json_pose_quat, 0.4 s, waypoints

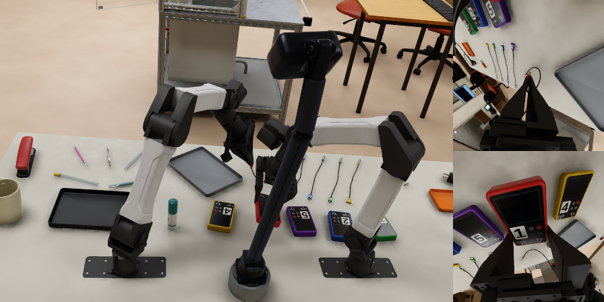R 227 -74 77, 25 17 -95, 10 98 20, 65. L 382 -41 101, 1 -62 -78, 43 71 -56, 5. Camera -826 225 967, 82 -13 -56, -9 -99 10
{"right": {"position": [0.227, -0.074, 0.077], "rotation": [0.120, 0.060, 0.987, 0.093], "gripper": 0.065}, "left": {"position": [0.382, -0.041, 0.101], "rotation": [0.080, 0.207, 0.921, -0.321], "gripper": 0.005}}

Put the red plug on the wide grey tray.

{"right": {"position": [0.244, -0.070, 0.042], "rotation": [0.121, 0.062, 0.991, -0.008], "gripper": 0.060}, "left": {"position": [0.411, 0.010, 0.095], "rotation": [0.090, 0.263, 0.940, -0.196], "gripper": 0.001}}
